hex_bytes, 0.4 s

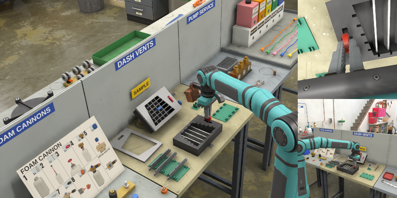R 195 1148 1462, 0 100 0, -63 0 -78, 8. Camera 1234, -5 58 82, 100 8 0

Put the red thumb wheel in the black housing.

8087FD849800800800FEE
